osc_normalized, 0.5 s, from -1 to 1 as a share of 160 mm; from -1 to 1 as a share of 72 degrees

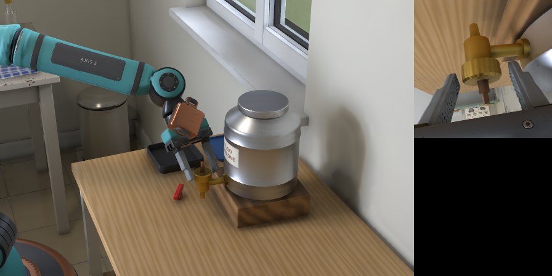R 679 -124 966, 41 -57 -71, 81 59 0, 60. Camera 767 -1520 1843, -5 87 -49, 100 5 -1

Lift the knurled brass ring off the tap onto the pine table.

[-0.003, 0.000, 0.002, 0.002, -0.002, -0.041, -0.09]
